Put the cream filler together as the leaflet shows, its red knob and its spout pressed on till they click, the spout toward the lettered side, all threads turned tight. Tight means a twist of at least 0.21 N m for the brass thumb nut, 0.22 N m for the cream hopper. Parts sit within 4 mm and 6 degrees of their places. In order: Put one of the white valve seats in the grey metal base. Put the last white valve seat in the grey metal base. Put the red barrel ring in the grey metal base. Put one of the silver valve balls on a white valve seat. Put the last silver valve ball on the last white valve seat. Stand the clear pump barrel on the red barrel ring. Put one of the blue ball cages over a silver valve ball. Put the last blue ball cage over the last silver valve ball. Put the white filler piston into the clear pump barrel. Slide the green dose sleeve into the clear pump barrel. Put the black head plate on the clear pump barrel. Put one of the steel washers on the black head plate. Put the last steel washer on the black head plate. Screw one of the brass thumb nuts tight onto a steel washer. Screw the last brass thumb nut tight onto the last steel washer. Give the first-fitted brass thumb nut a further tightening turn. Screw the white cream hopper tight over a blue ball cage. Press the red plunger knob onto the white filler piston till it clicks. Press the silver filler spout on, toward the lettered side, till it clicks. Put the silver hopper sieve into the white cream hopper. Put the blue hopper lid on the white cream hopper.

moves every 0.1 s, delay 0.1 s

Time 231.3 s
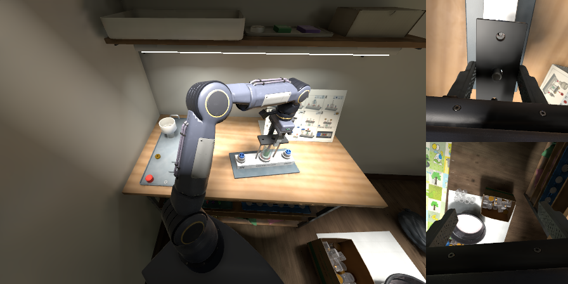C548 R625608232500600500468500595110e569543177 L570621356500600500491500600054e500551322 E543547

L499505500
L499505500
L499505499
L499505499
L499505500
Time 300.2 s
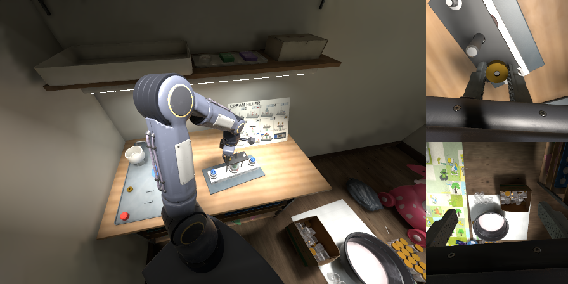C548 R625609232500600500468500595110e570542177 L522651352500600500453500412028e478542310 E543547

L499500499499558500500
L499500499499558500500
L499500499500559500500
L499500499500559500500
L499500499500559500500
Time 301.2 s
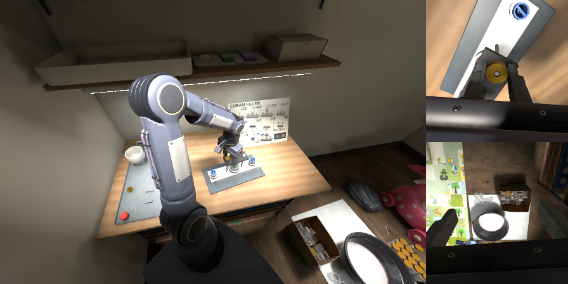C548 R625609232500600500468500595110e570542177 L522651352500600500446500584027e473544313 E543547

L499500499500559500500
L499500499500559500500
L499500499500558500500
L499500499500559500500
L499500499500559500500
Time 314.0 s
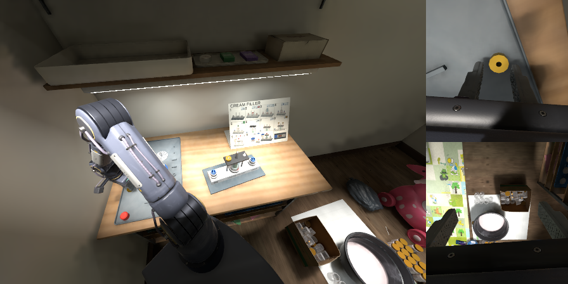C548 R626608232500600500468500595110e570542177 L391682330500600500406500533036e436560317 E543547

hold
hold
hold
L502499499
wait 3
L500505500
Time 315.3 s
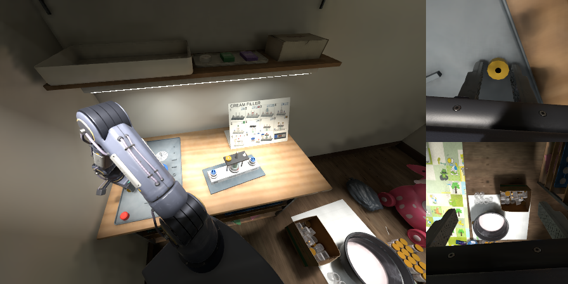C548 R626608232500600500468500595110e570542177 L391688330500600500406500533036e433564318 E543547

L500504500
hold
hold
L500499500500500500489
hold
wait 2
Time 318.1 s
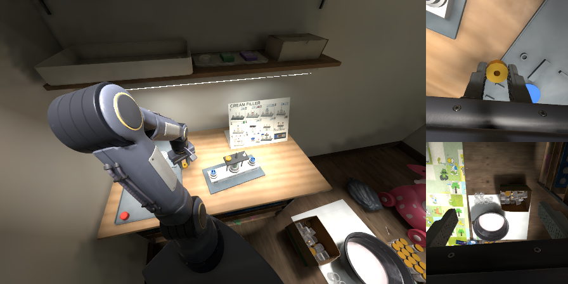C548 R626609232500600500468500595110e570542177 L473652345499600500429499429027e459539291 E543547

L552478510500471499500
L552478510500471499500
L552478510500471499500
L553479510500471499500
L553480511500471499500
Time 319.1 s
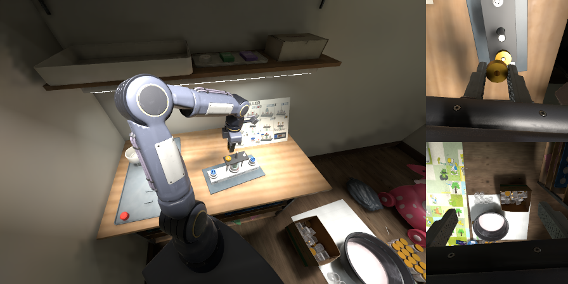C548 R625609232500600500468500595110e570542177 L529634356499600499522500402027e472546317 E543547

L539523508500491499500
L523525504500496500500
L510520502
L502510500
hold
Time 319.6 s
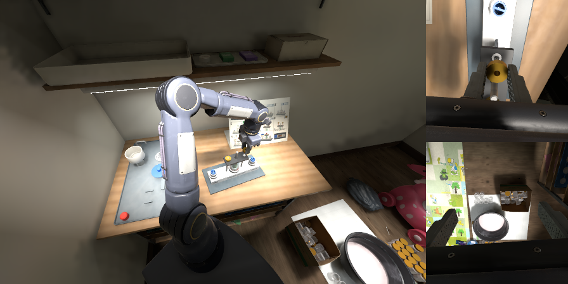C548 R625609231500600500468500595110e569543177 L544644359499600500534500406027e481552327 E543547

L499500499
hold
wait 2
L498499499
hold
L498499500
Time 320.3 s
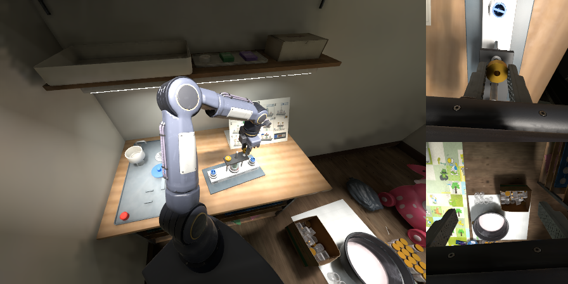C548 R625609232500600500468500595110e570543177 L543645359500600500534500406027e481551327 E543547

hold
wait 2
L499501499
L499503499500500499500
L499505499
L499505499
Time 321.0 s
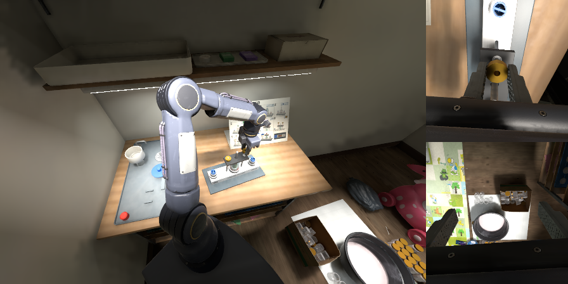C548 R625609232500600500468500595110e569543177 L543646359500600500534500406027e481552327 E543547

L499505499
L499505500
L499506499
L499505499
L499505499
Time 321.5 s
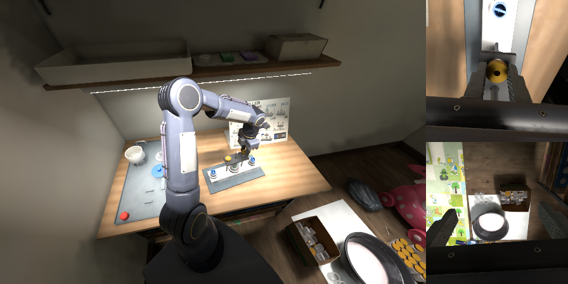C548 R625609232500600500468500595110e569543177 L543649359501600500534500406027e482552328 E543547

L499505499
L499505499
L499499499
hold
hold
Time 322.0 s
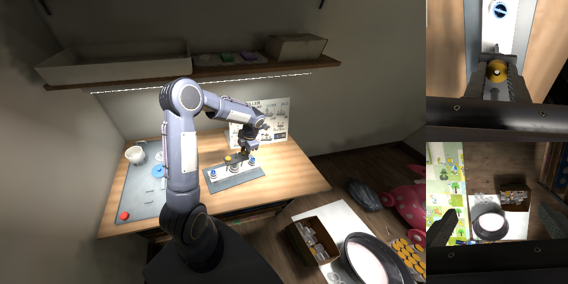C548 R625609232500600500468500595110e569543177 L543650359500600500534500406027e482553328 E543547

hold
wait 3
L500499499500504501500
L500499499500523501500
L500499499500544500500
L500499499500555500500
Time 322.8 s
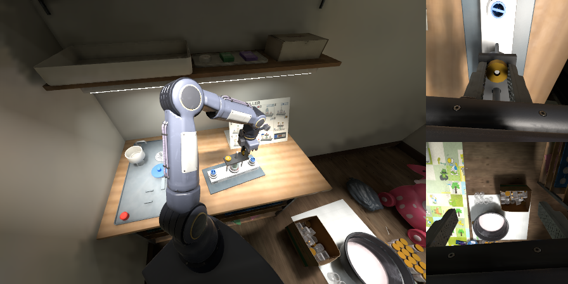C548 R625609231500600500468500595110e570543177 L543650359500600500513500401027e482553329 E543547

L500499499500559500500
L500499499500559500500e492508509
L500499499500559499500
L500499498499558500500
L500499498500558500500
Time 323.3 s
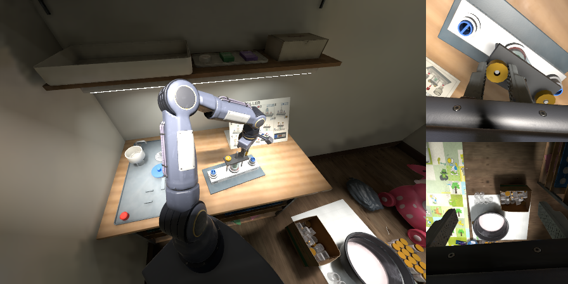C548 R625608231500600500468500595110e570543177 L543650359500600500421500438027e478557333 E543547

L500499498500558500500e492509510
L500499498499558500500
L500499498499558500500
L499499498500558500500
L499499498500558500500e492512510
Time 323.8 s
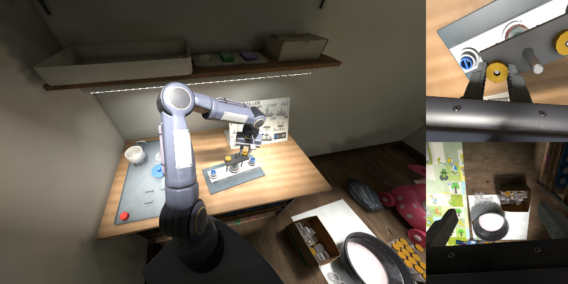C548 R625609231500600500468500595110e570543177 L543650359500600500407500536027e475561337 E543547

L499499498499559500500
L499499498499559500500
L499499498500559500500
L499499499500558500500e494514511
L499499499500558500500
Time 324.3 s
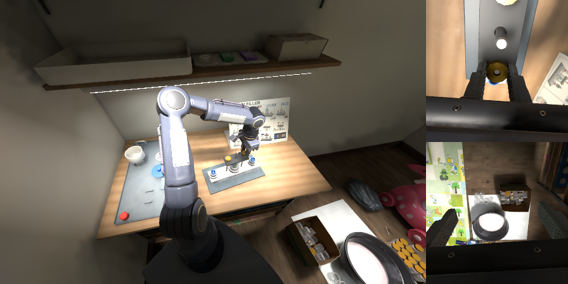C548 R625608231500600500468500595110e569542177 L543650359500600500484500599027e471567342 E543547

L499499499500559500500
L499499499500558500500e495515510
L499499499500558500500
L499499499500558500500
L499499499500559500500e496516510
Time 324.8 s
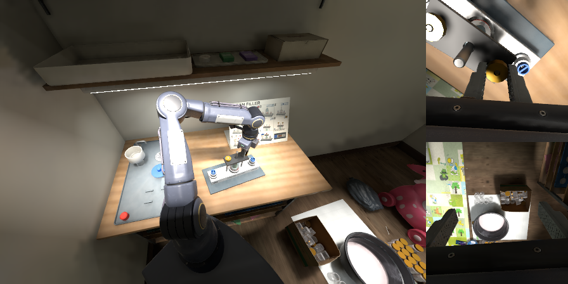C548 R625609231500600500468500595110e569543177 L543650359500600500578500563027e468574346 E543547

L499499499500557500500
L499499499500558500500
L499499499500558500500e498517508
L500499499500559500500
L500499499500558500500
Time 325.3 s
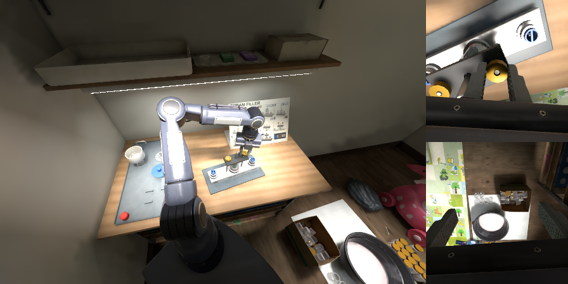C548 R625609231500600500468500595110e569543177 L543650359500600500594500465027e466582351 E543547

L500499499500558500500e498516508
L500500499500555500509
L500500499500536500500
L500500499500514500500
hold
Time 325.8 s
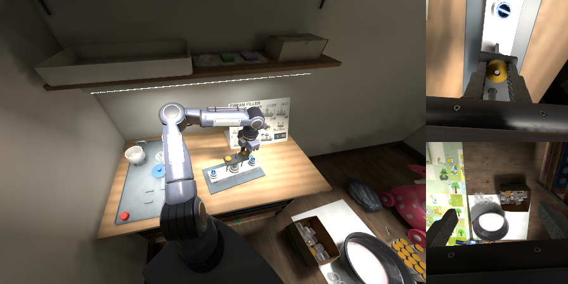C548 R625609231500600500468500595110e570542177 L543650359500600500537500407027e466588353 E543547

hold
L499499499
hold
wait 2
L500499499500477500500e500498499
L500499499500455500500
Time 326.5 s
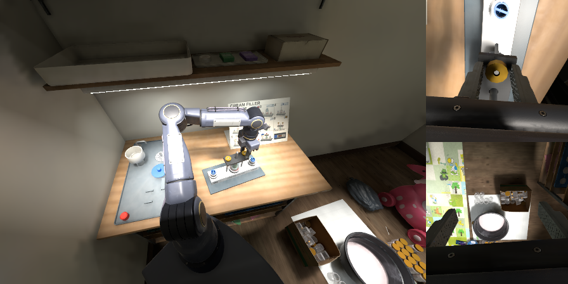C548 R625609231500600500468500595110e570543177 L543650359500600500539500408036e466587353 E543547

L499499500500444500500
L499499500500442500500e501484493
L499499499501442500500
L500499499501443500500e503486493
L500499499500443500500
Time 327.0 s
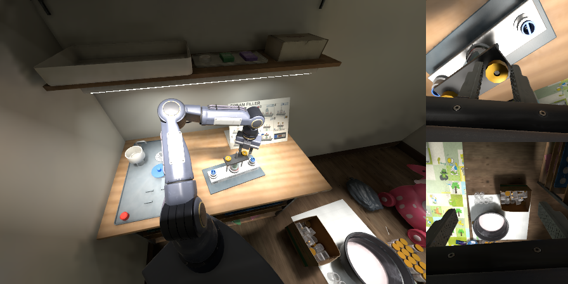C548 R625609232500600500468500595110e570543177 L543650359500600500599500484036e467579349 E543547

L499500499500444500500
L499499499500443500500e504486492
L499499499500442500500
L500499499500442500500
L500499499500442500500e505487492
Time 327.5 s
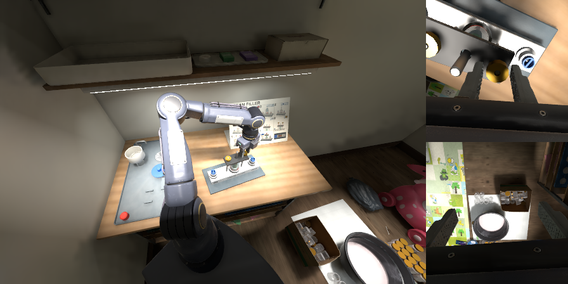C548 R625608231500600500468500595110e570542177 L543650359500600500565500576036e469571345 E543547

L499499499500443500500
L499500500500442500500
L499500499500442500500e506489492
L499499499500442500500
L499499499500443500500
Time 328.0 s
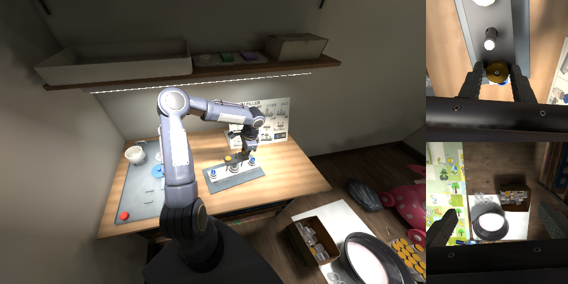C548 R625609232500600500468500595110e570543177 L543650359500600500468500595036e472565341 E543547

L500499499500444500500e507490492
L500499499500443500500
L499499500500442500500
L499499500500442500500e506492492
L499499499500443500500
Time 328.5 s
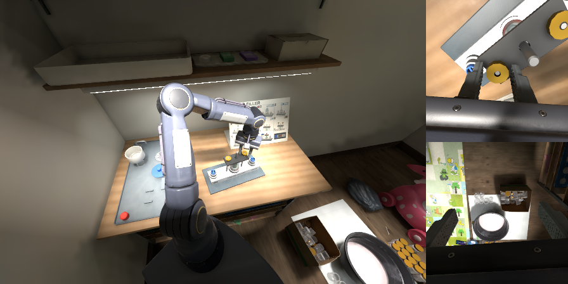C548 R625609232500600500468500595110e570543177 L543650359500600500402500521036e476560336 E543547

L499499499500444500500
L500499499500444500500e507492493
L499500499500442500500
L499500500500442500500
L499499499500443500500e507494494
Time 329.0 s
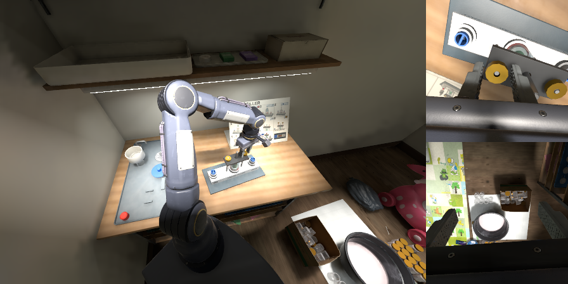C548 R625609232500600500468500595110e570543177 L543650359500600500430500428036e479555332 E543547

L500499499500446500490
L499499499501465500500
hold
L499499500500499500500
L499499499500505500495
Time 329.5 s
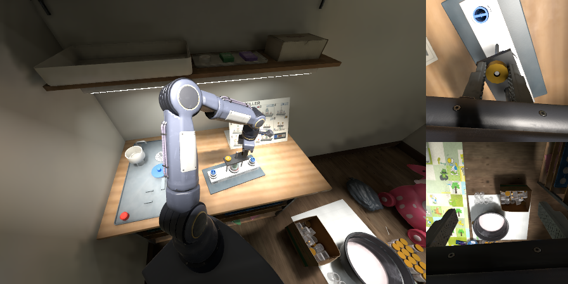C548 R625609231500600500468500595110e569543177 L543650359500600500485500401029e481554330 E543547

L499499499500524500500
L499499499500544500500e494507507
L499499499500555500500
L499499499500557500500
L499499499500557500500
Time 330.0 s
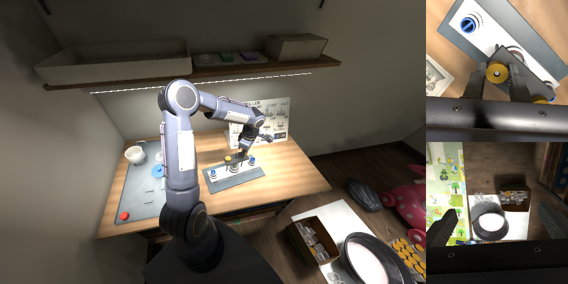C548 R625609231500600500468500595110e569543177 L543650359500600500430500429029e478556332 E543547

L499499499500558500500e493509510
L499499499500558500500
L499499499500557500500
L499499499500557500500e493511510
L500499499500557500500
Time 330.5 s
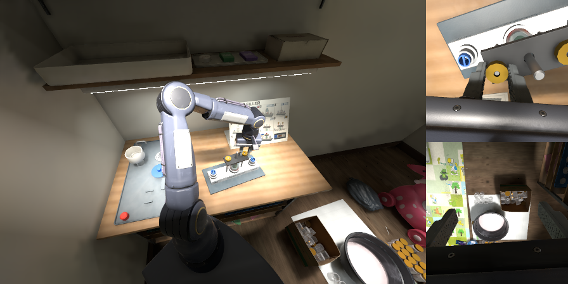C548 R625609231500600500468500595110e569543177 L543650359500600500403500524029e474561337 E543547

L500499499500557500500
L500499499500558500500
L500499499500558500500e493513510
L500499499500558500500
L500499499500557500500
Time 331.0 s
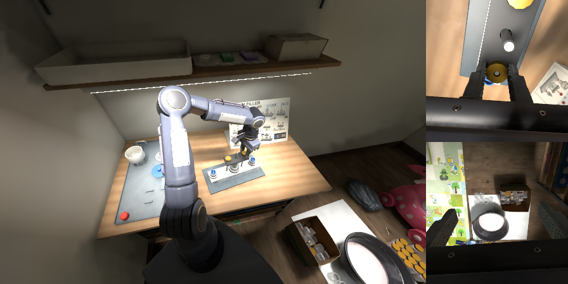C548 R625609231500600500468500595110e570543177 L543650359500600500470500595029e471566342 E543547

L500499499500558500500e494514510
L500499499500558500500
L500499499500558499500
L500499499500557499500e494514509
L500500498500557500500
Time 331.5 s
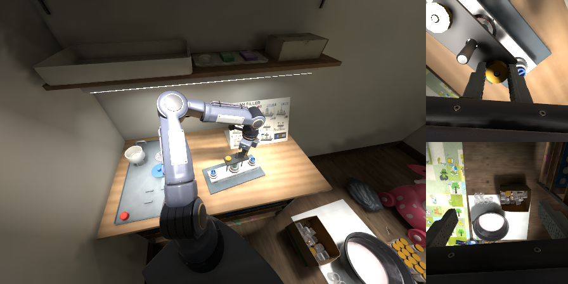C548 R625608231500600500468500595110e570542177 L543650359500600500567500575029e468573346 E543547

L500500498500557500500e496516510
L500500498500558500500
L500500498500558500500e496517509
L500500498500558500500
L499500499499557500500
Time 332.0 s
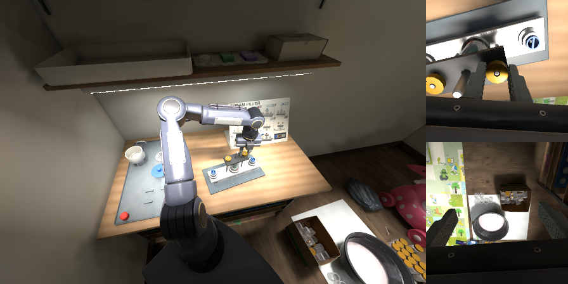C548 R625609231500600500468500595110e570543177 L543650359500600501598500482029e466581350 E543547

L499500499499557500500e497517508
L500500499500558500500
L500500499500554500510
L500499499500534500507e499510504
L500499499500514500500
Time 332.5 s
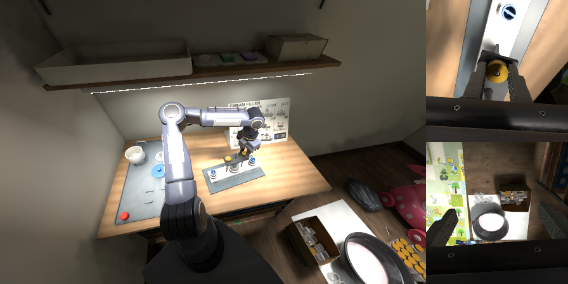C548 R625609231500600500468500595110e570543177 L543651359499600500540500408028e466588354 E543547

hold
hold
L499500499
hold
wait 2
L499499499500478499500
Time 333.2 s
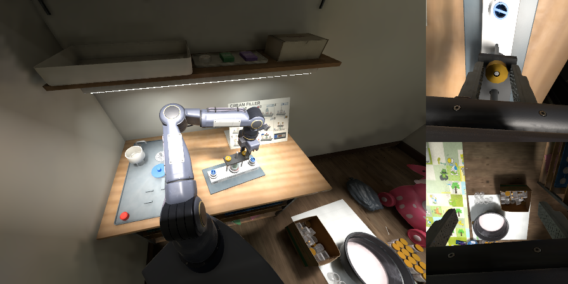C548 R625609232500600500468500595110e570543177 L543651359500600500535500406035e466588354 E543547

L499499499500455499500
L499499499500444500500e502486494
L500499499500444500500
L500499500500444500500e503488494
L500499499500444500500
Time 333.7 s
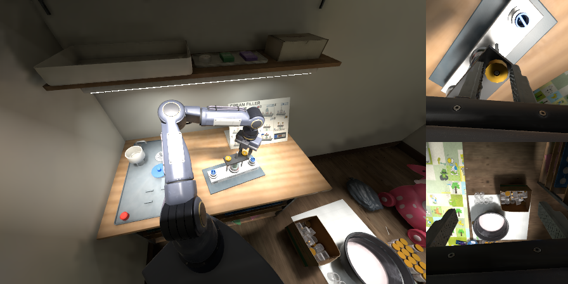C548 R625609231500600500468500595110e570543177 L543651359500600500591500460035e466581351 E543547

L499500499500443500500
L499499499500443500500e504486493
L499499499500444500500
L499499499500445500500
L500499499500444500500e505487493
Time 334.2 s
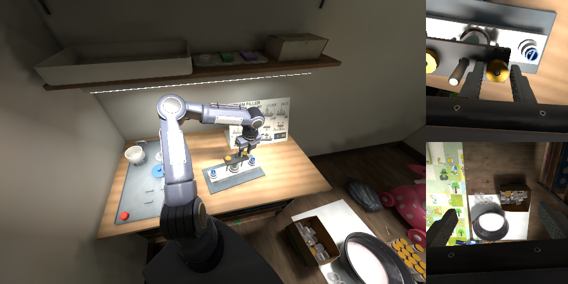C548 R625608232500600500468500595110e570543177 L543650359500600500583500556035e468573346 E543547

L500499499500444500500
L499499500500443500500
L499499499500443500500e506488492
L499499499500444500500
L500500499500444500500
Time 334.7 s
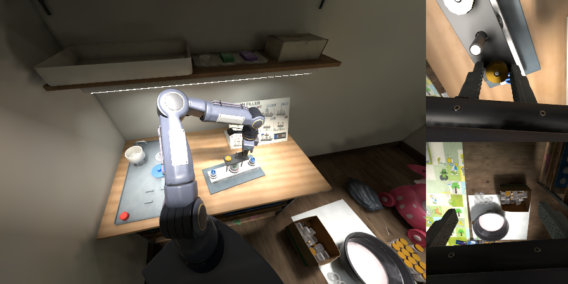C548 R625609232500600500468500595110e570542177 L543651359500600500497500600035e471567342 E543547

L500499499500444500500e507490492
L499499500500444500500
L499499500500443500500
L499499499500443500500e507491492
L499499499500444500500
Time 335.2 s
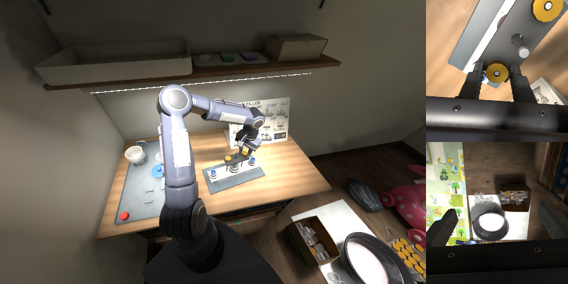C548 R625609232500600500468500595110e570543177 L543650359500600500414500551035e475561338 E543547

L499500499500443500500
L500499499500444500500
L500499499500443500500e506493493
L499499500500444500500
L499500500500449500490
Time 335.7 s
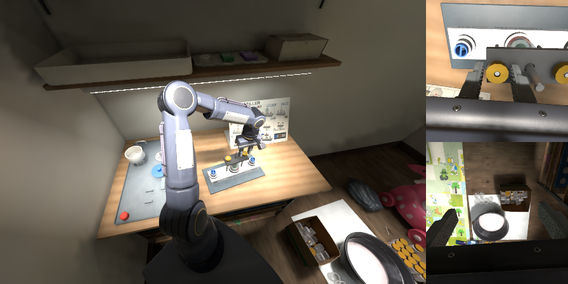C548 R625609232500600500468500595110e569543177 L543650359500600500411500454035e478557334 E543547

L500499499501466500500
hold
hold
L499500500500504500500
L499500499500523500500e495505506
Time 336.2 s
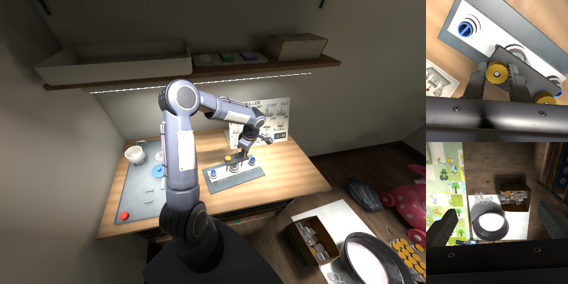C548 R625608232500600500468500595110e569543177 L544650359500600500435500424028e479556332 E543547

L499500500500543500497
L499500500500555500497
L499500500500556500500
L499500500500558500500e492510509
L499500500500556500500
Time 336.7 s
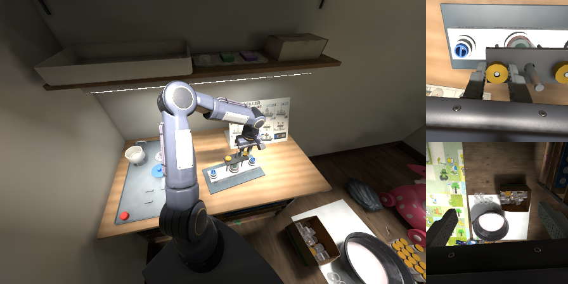C548 R625609232500600500468500595110e570543177 L543650359500600500400500493028e476559336 E543547

L499500500500557500500
L500500500500557500500e493510510
L500500500500556500500
L500500500500556500500
L500500499500556500500e493513510
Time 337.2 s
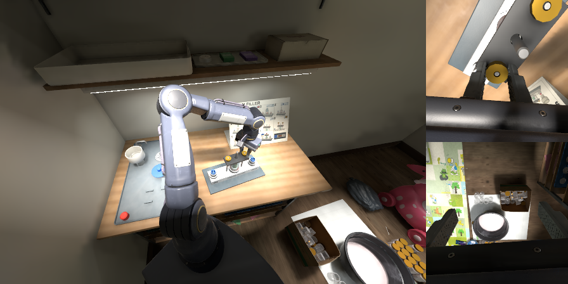C548 R625609232500600500468500595110e570542177 L543651359500600500441500581028e473564340 E543547

L500500499500557500500
L500500499500556500500
L500500499500557500500e494514509
L500500499500557500500
L500500499499557500500
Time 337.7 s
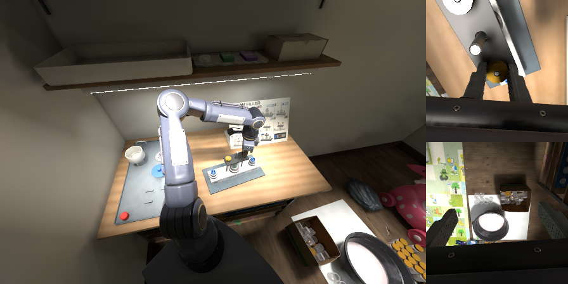C548 R625608231500600500468500595110e570543177 L543650359500600500537500593027e469571345 E543547

L500500499500557500500e495515510
L500500499500556500500
L500500499500556500500
L500500499500556500500e496516508
L500500499500556500500
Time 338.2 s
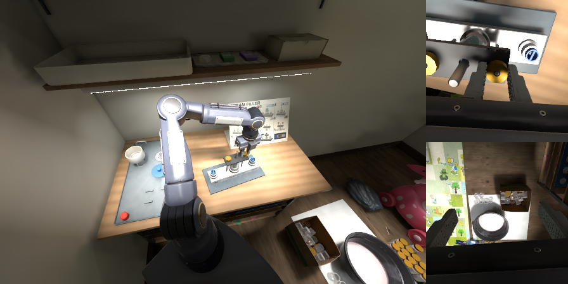C548 R625609232500600500468500595110e570543177 L543651359500600500598500519027e467578349 E543547

L500500499500557500500
L500500499499556500500e497516508
L499500499499556500500
L499500499500557500500e497518508
L500500499500553499509
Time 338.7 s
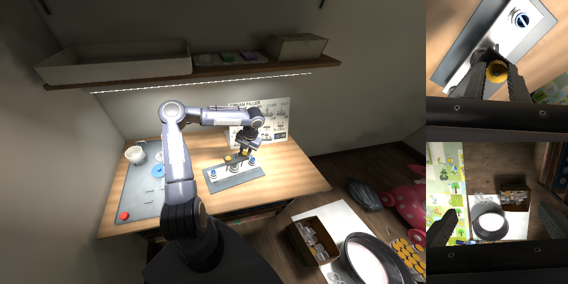C548 R625608232500600500468500595110e570542177 L543651359500600500568500427027e466586353 E543547

L500500499500534499500
L500500499500513500500
hold
L499499499
hold
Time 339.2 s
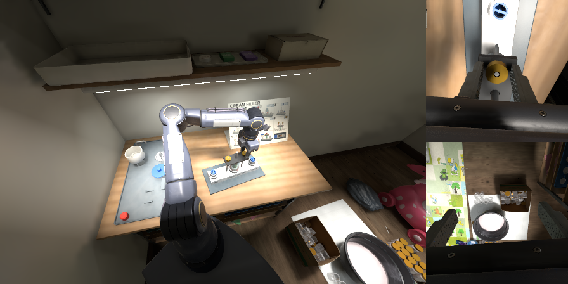C548 R625609231500600500468500595110e569543177 L543651359500600500533500406036e466589354 E543547

L499499499
hold
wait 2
L499499499500478500500
L499499499500455500500e501490496
L500499499500444500500
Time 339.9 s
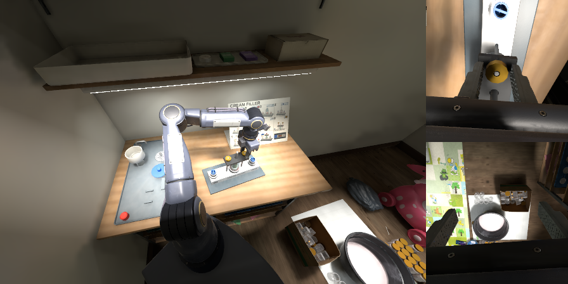C548 R625609231500600500468500595110e570543177 L543651359500600500551500414036e466586353 E543547

L500500499500444500500
L500499500500443500500e502485493
L499499499500443500500
L499499499500445500500e502487493
L499499499501443500500
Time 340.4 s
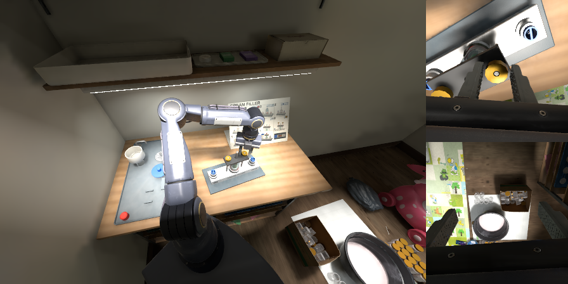C548 R625608231500600500468500595110e570543177 L543651359500600500600500497036e467578349 E543547

L499500499501444500500e504487493
L500499499500444500500
L500499499500443500500
L499499500500444500500e505488493
L499499499500445500500
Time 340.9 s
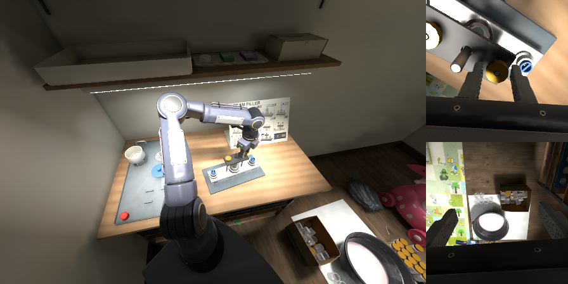C548 R625608232500600500468500595110e570542177 L543651359500600500556500583036e469571345 E543547

L499500499500443500500
L500499499500443500500e506488491
L500499499500443500500
L499499500500444500500
L499499500500445500500e505490493
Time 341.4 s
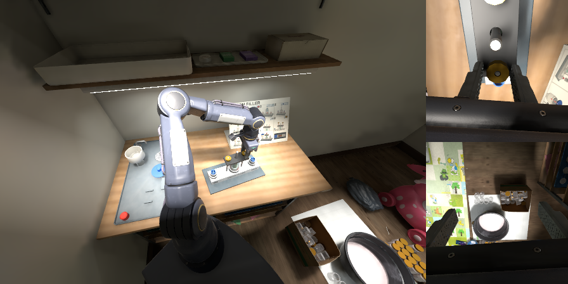C548 R625608231500600500468500595110e570543177 L543651359500600500459500591036e473565340 E543547

L499499499500445500500
L500499499500444500500
L499499499501443500500e507491492
L499499499501444500500
L499500499500445500500
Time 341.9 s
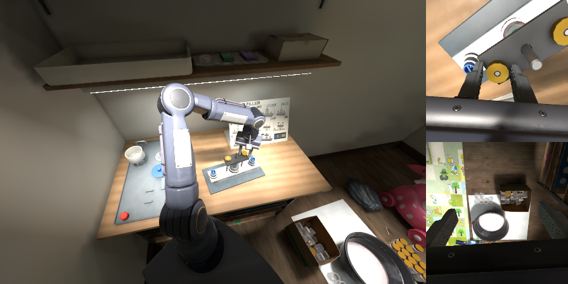C548 R625609232500600500468500595110e569543177 L543651359500600500401500515036e476560336 E543547

L500499500500443500500
L500499499500444500500e506493493
L499499499500447499489
L499500499500466499500
L499499499500488500500
